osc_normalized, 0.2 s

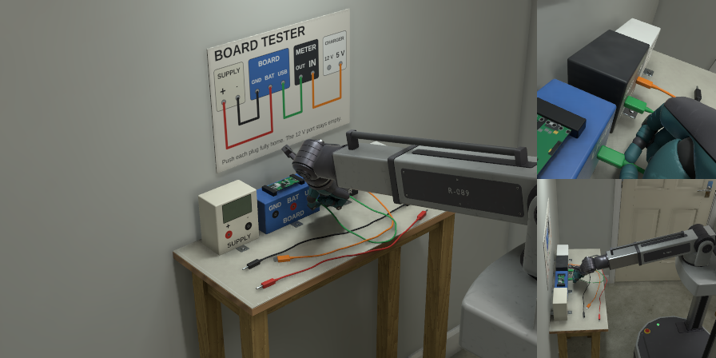R 732 -75 34, 37 7 -92, -7 -99 -10, 0, tips 15 40 102, 19 55 103, 7 32 75, -8 28 68, -17 30 58. Base. Camera -550 1185 1041, 67 -58 -46, -67 -74 -4

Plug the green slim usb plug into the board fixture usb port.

[-0.020, -0.003, -0.003, 0.000, 0.000, 0.000, 1.00, -0.006, -0.053, 0.028, -0.017, 0.069, 0.031, 0.001, 0.001, 0.035, 0.001, 0.007, 0.025, -0.001, 0.000, 0.033, 0.002, 0.000, 0.000]
